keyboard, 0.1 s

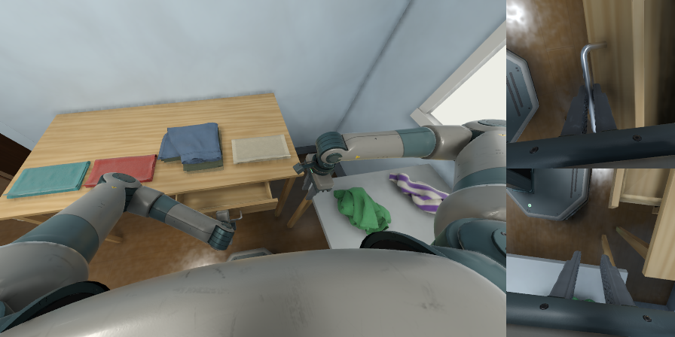R 217 623 281, 1 100 -7, -13 7 99, 34. L -124 816 224, -7 89 44, -15 -45 88, 11. Base. Head -9 57. Camera 1524, 0 84 54, 100 0 0

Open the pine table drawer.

L> d1 s8 x11
